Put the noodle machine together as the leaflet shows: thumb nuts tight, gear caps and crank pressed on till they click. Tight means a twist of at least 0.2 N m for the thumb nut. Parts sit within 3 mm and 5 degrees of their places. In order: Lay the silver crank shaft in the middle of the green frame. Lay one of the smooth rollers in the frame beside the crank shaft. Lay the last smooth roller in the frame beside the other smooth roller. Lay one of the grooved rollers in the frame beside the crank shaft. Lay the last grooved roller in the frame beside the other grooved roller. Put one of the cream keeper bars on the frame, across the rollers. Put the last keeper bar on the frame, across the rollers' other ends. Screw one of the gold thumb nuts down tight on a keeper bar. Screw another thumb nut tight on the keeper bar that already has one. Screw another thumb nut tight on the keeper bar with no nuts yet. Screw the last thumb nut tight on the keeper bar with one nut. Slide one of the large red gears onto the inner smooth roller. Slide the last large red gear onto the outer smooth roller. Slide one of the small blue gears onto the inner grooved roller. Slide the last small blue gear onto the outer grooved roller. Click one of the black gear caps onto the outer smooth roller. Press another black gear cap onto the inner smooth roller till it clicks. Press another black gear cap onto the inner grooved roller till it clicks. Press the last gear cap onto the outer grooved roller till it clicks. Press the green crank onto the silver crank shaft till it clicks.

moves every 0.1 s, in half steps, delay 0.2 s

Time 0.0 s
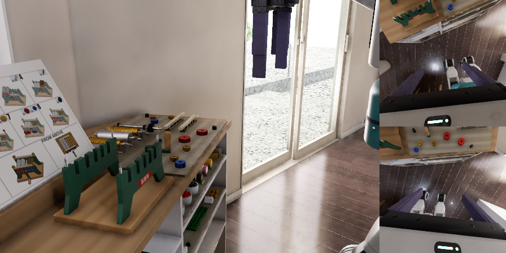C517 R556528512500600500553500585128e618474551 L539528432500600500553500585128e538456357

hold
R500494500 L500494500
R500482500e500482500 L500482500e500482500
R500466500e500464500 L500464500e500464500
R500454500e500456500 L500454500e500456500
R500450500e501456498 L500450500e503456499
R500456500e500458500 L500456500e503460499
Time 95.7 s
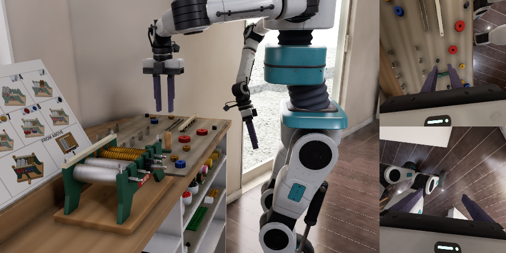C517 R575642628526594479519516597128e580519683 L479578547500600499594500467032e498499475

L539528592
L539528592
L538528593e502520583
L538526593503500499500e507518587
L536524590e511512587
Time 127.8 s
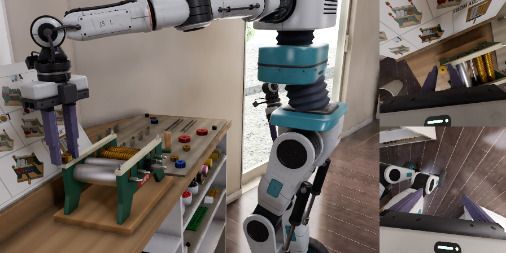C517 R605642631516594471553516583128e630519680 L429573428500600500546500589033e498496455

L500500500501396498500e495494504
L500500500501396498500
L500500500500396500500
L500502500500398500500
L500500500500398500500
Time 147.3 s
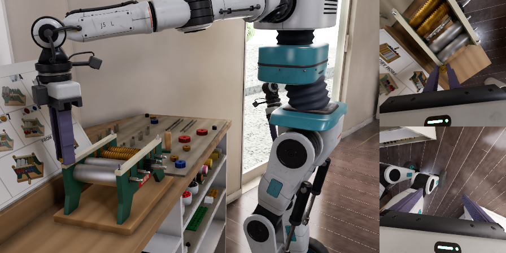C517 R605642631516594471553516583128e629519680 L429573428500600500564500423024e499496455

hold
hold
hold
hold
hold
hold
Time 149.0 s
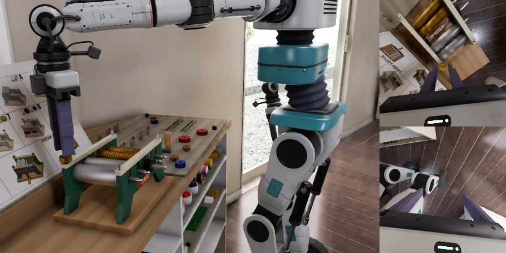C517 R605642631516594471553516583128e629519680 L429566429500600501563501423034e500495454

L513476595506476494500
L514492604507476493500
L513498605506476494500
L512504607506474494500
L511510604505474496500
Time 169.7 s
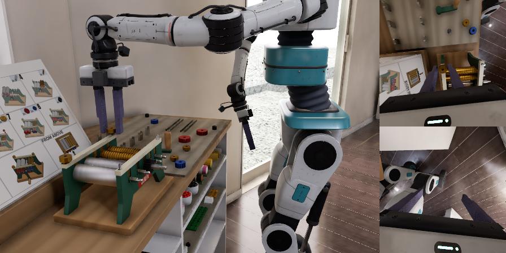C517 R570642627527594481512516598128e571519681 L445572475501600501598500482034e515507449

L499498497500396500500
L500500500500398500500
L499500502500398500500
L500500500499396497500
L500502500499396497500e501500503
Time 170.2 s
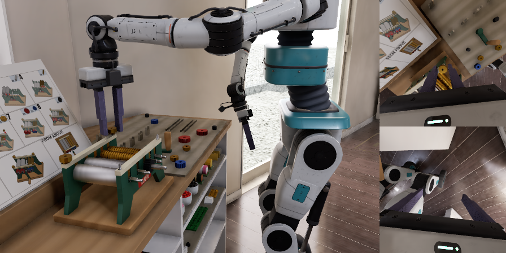C517 R570642627527594481512516598128e571519681 L445572475500600501570500572034e515508449

L500500500500396500500
L500498500500398500500
L500500500500398500500
L500502500498396499500
L502502501500396500500
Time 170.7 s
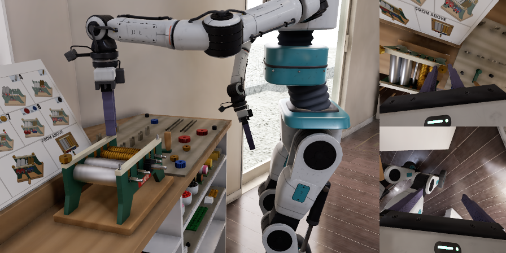C517 R570642627527594481512516598128e571519681 L445572475500600501469500595034e515510450

L500500500500398500500e500502500
L500498500500398500500
L500498500500396500500
L500500500500396500500
L500502500500396500500
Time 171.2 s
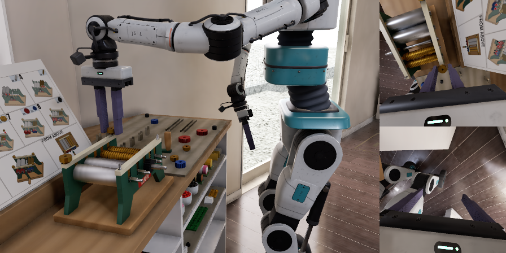C517 R570642627527594481512516598128e571519681 L445572475500600500404500526034e516512450

L500500500500398500500
L500500500501404498481e499502502
L500500500500436500500
L500500500500472500500
hold
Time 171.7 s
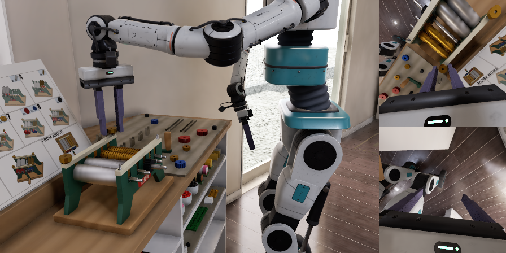C517 R570642627527594481512516598128e571519681 L445573475500600501421501438034e516514451

hold
hold
hold
hold
L500500500500544500500
L500500500500588500500
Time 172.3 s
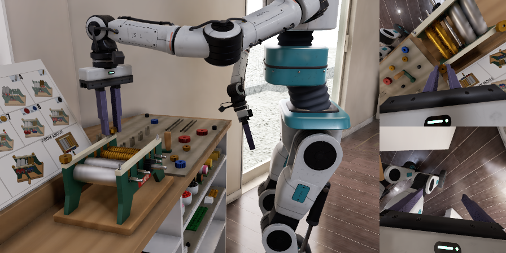C517 R570642627527594481512516598128e571519681 L445572475500600501426501433025e516514451

L500500500500602500500
L500500500500602500500
L500500500500604500500
L500500500502604501500e502490494
L500500500502602501500
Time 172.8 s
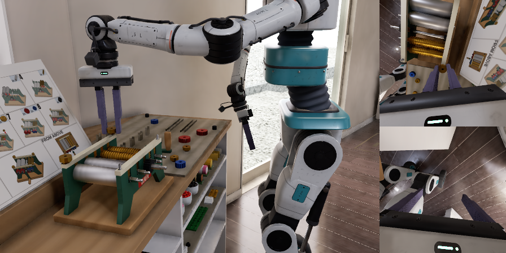C517 R570642627527594481512516598128e571519681 L445573475501600500400501509025e515513451

L500500500500602500500
L499500502500604500500
L497500501502604501500
L497500501502604501500e501488496
L499500502501604503500
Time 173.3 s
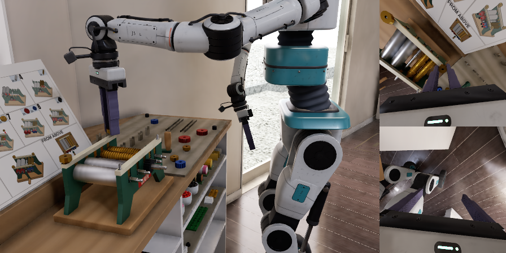C517 R570642627527594481512516598128e571519681 L445573475501600500453500588025e515511450

L499500502501604503500
L499500502500602500500
L499500502500602500500
L499500502502604501500
L499500502502604501500
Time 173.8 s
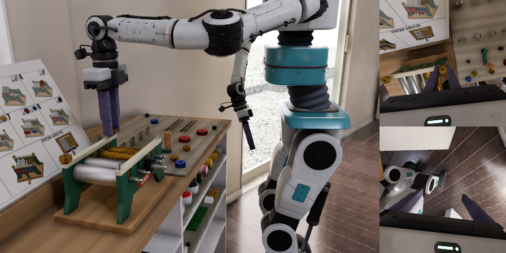C517 R570642627527594481512516598128e571519681 L445573475501600500556500583024e515509449

L499500502502604501500e501490496
L499500502502604501500
L499500502502602501500
L499500502502602501500
L499500502502604501500
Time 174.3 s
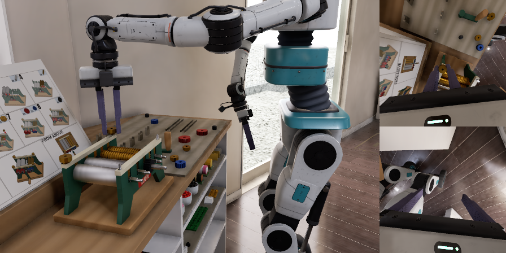C517 R570642627527594481512516598128e571519681 L445573475500600500600500499024e515507449

L499500502502604501500
L501500503502604501500e501490496
L501500503502602501500
L501500503503602499500
L501500503503604499500
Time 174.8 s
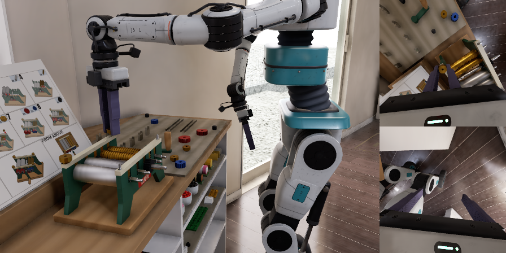C517 R570642627527594481512516598128e571519681 L445573475500600500562500421024e515506448

L499500502502598501510
L499500502502564501500
L499500502503520499500
L500500500501464498500
L503500499500418500500
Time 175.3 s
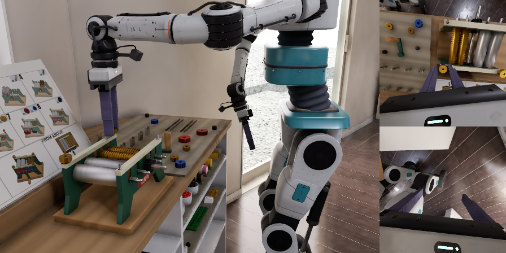C517 R570642627527594481512516598128e571519681 L445573475500600500489500401034e515505448

L503502499500398500500e499498497
L499500497498396499500
L498498499498396499500
L502500501500396500500
L500502500500398500500
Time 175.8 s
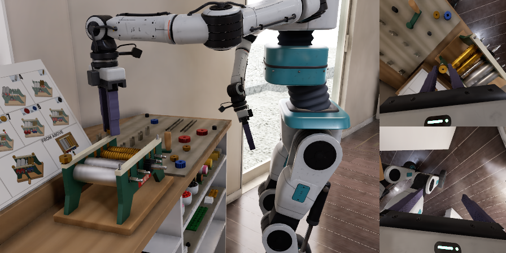C517 R570642627527594481512516598128e571519681 L445572475500600500564500423034e515505448

L498500499500398500500
L499500502500396500500
L502500501498396499500e499500502
L501500498499396497500
L500500500500398500500
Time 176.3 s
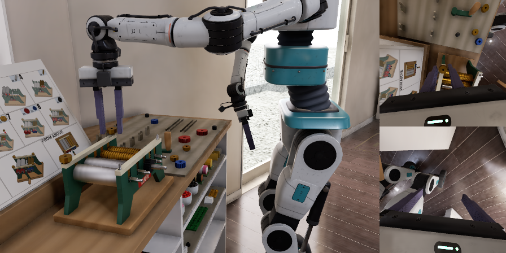C517 R570642627527594481512516598128e571519681 L445573475500600500598500521034e515507449

L500502500500398500500
L500500500500396500500
L500500500500396500500e497500501
L500500500500398500500
L499498497501396498500
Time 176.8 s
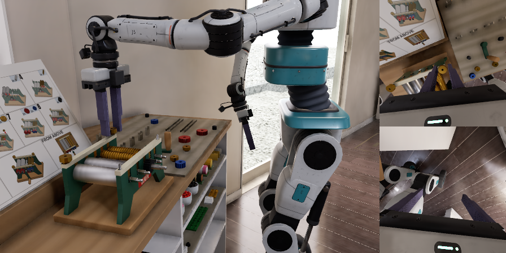C517 R570642627527594481512516598128e571519681 L445573475500600500545500589034e515509449

L501500498501396498500
L500500500498398499500
L501500503498398499500
L499500502500396500500
L500500500500396500500e500502500
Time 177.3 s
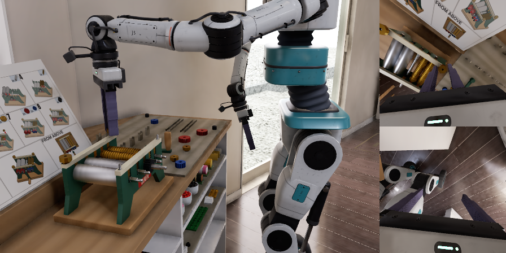C517 R570642627527594481512516598128e571519681 L445573475500600500450500587034e515510450

L500500500500398500500
L500500500500398500500
L502500501500396500500
L500500500500396500500
L498500499500398500500e501504503
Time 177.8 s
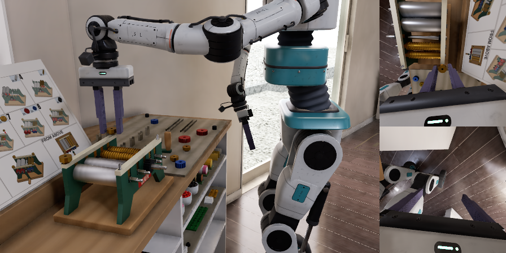C517 R570642627527594481512516598128e571519681 L445573475500600500400500496034e516513451

L500502500500404500481
L500502500500436500500
L500500500500472500500
hold
hold
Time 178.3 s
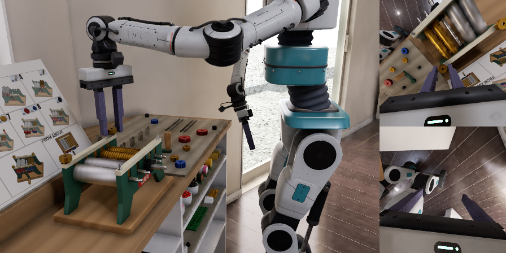C517 R570642627527594481512516598128e571519681 L445573475500600501425500434025e516514451

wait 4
L501498503
hold
hold
L501498503500544500500
L501498503500588500500
L501498503500602500500
L501498503500604500500e499486494
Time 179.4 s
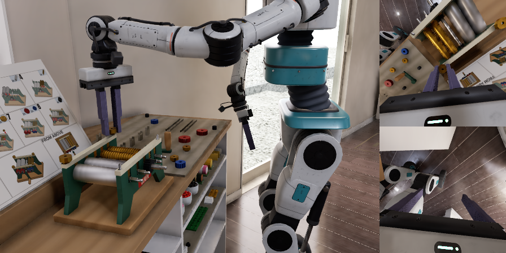C517 R570642627527594481512516598128e571519681 L445573475500600500418500443024e516514451

L499498502500606500500
L499498502500606500500
L499498502502604501500
L499498502502604501500
L499498502502604501500
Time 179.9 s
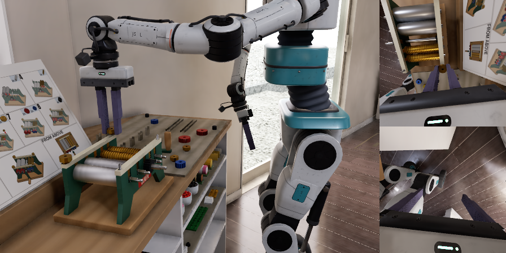C517 R570642627527594481512516598128e571519681 L445573475500600500407500537024e515511450

L498498503502604501500
L498498503502604501500e497488498
L498498503502604501500
L498498503502604501500
L498498503503604499500
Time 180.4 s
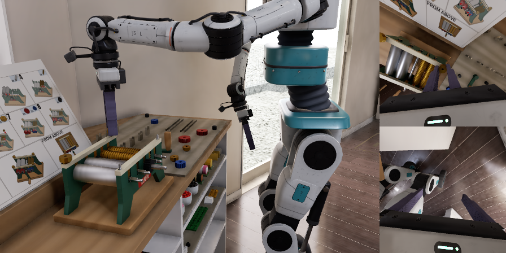C517 R570642627527594481512516598128e571519681 L445573475500600500480500598024e515510450

L498498503503604499500
L497498505502602501500
L497496505502602501500
L498496506503604499500e499488497
L498496506503604499500
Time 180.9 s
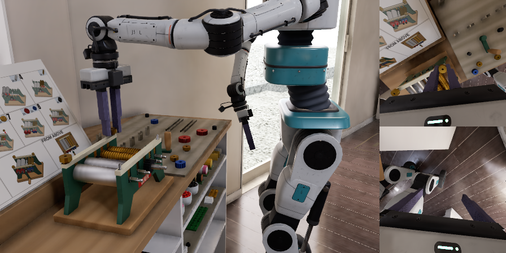C517 R570642627527594481512516598128e571519681 L445573474501600500577500563024e515508449

L498498506503604499500
L498498506503604499500
L498496506503604499500
L501496506503604499500
L501496506503604499500e499488497
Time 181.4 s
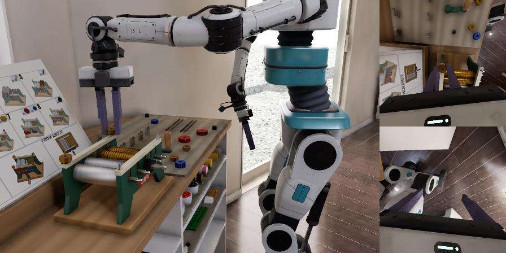C517 R570642627527594481512516598128e571519681 L445573474500600499595499470024e515507449

L501496506503604499500
L501496506503604499500
L501496506503604499500
L501496506503596499510
L502496504503564499500
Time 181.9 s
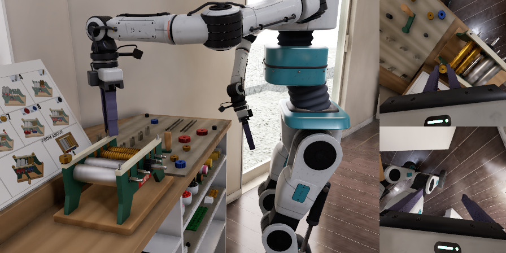C517 R570642627527594481512516598128e571519681 L445573475500600499527499404024e515505448

L502496504503520499500
L501498503501464498500
L500502500501418498500
L501502498500400500500e501500498
L501500498500396500500
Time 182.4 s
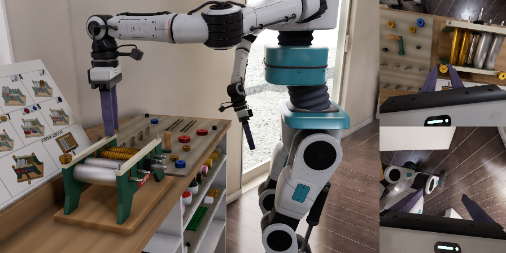C517 R570642627527594481512516598128e571519681 L445572475500600500510500401034e515506449

L500500500500396500500
L500502500498396499500
L500500500498398499500
L500500500500398500500e501500498
L500500500500396500500
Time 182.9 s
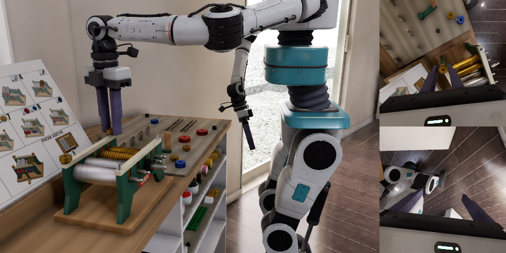C517 R570642627527594481512516598128e571519681 L445573475500600500584500446034e515506449

L500498500500396500500
L500500500501396498500
L501502498499396497500
L500500500498398499500
L500500500500398500500e501500498
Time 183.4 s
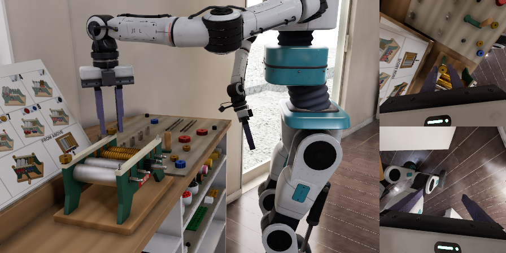C517 R570642627527594481512516598128e571519681 L445573475500600501592500540034e515508449

L500500500500396500500
L500500500500396500500
L500500500500398500500
L500500500498398499500
L500500500501396498500
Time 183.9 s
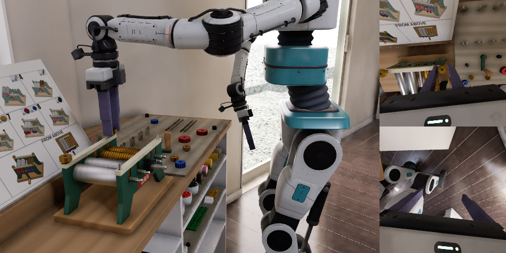C517 R570642627527594481512516598128e571519681 L445573475500600501517499599034e515509449

L500500500500396500500e500502500
L500500500500398500500
L500498500500398500500
L502502501501396498500
L500500500500396500500
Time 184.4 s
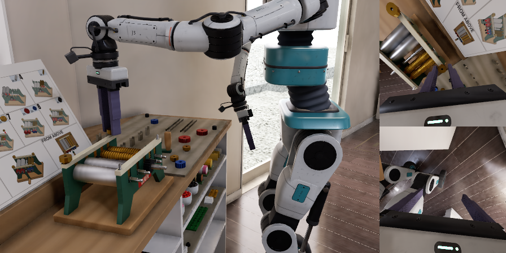C517 R570642627527594481512516598128e571519681 L445572475500600500427500568034e515510450

L500500500498396499500
L500500500498398499500e498500503
L500500500500398500500
L498500499500404500481
L500500500500436500500
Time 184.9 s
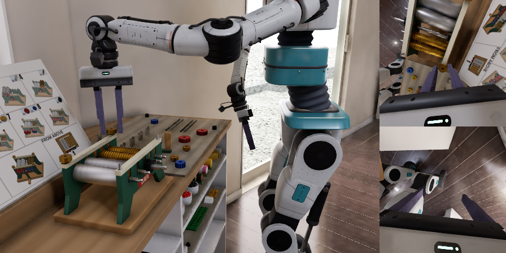C517 R570642627527594481512516598128e571519681 L445573475501600500406501467034e515513451

L500500500500472500500
hold
hold
hold
hold
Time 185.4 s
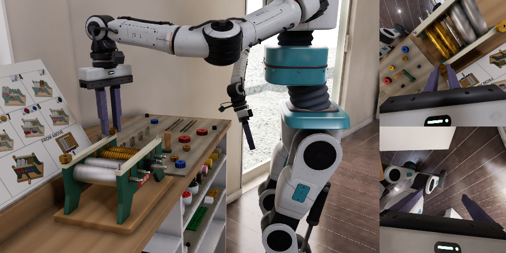C517 R570642627527594481512516598128e571519681 L445573475500600500426501433024e515514451

L502500501500544500500
L502500501500588500500
L502500501500602500500
L500500500500604500500
L500500500502604501500e499488494
L500500500502602501500
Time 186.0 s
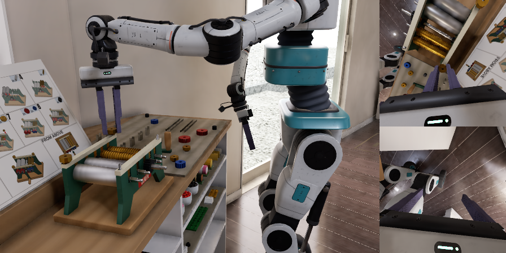C517 R570642627527594481512516598128e571519681 L445573475500600500402500479024e515513451

L499500502502602501500
L499500502500604500500
L497500501502604501500
L497500501502604501500
L496500502502604501500e498488496
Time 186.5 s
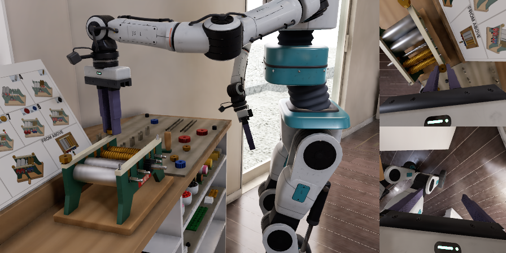C517 R570642627527594481512516598128e571519681 L445573475501600500436500577024e515511450

L496500502502604501500
L496500502502602501500
L498500503502602501500
L497500505502604501500
L497500505502604501500
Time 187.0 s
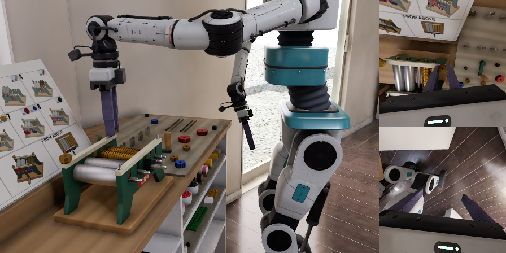C517 R570642627527594481512516598128e571519681 L445573475501600500519500598024e515509449

L497500505503604499500
L497500505503604499500e497490501
L498500506503604499500
L498500506503604499500
L498500506503604499500
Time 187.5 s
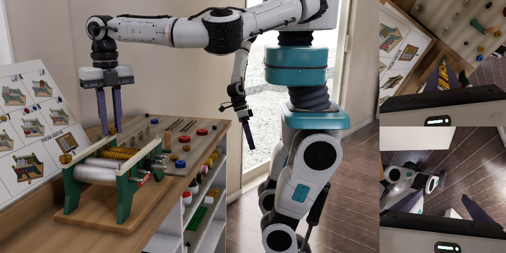C517 R570642627527594481512516598128e571519681 L445573474501600499593500538024e515507449

L500500507503604499500
L500500507503604499500
L500500507503604499500e498490499
L501500506503604499500
L501500506504604498500
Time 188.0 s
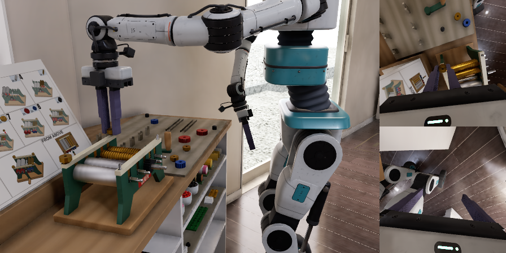C517 R570642627527594481512516598128e571519681 L445573474500600499582500443024e515506449

L501500506503604499500
L501500506501598498510
L502500504501564498500
L502500504503520499500
L502500504503464499500
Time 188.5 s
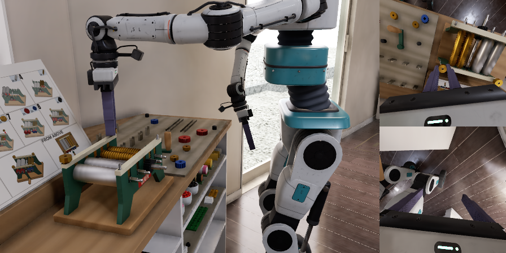C517 R570642627527594481512516598128e571519681 L445573475500600500494500400024e515505449

L500500500500418500500
L500500500498400499500e500498500
L500500500498396499500
L500498500500396500500
L500500500500396500500
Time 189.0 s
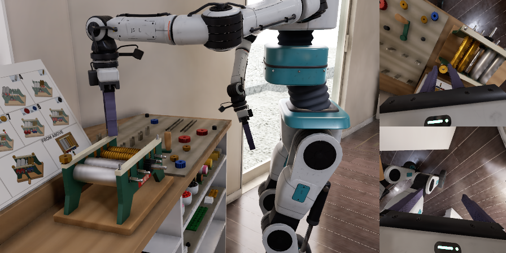C517 R570642627527594481512516598128e571519681 L445573475500600500538500408034e515505449

L501502498500396500500
L500500500500398500500
L500500500498398499500e499498502
L500500500499396497500
L500500500500396500500
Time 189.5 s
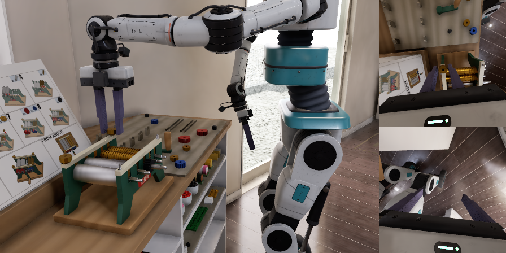C517 R570642627527594481512516598128e571519681 L445573475500600501598500482034e515507448

L500500500500396500500
L500500500500396500500
L500500500500398500500
L500500500499398497500
L500500500499396497500e497500505
